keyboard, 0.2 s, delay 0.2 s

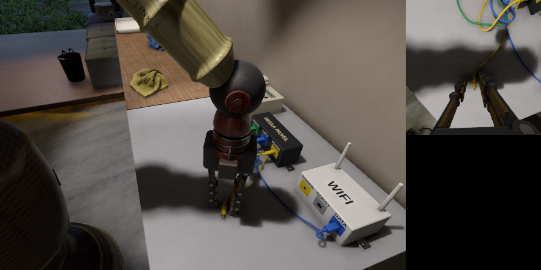R 52 439 310, 0 100 0, 99 0 -16, 30. Camera 1175, 1 63 78, 100 -1 0

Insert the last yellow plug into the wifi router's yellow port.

> x30
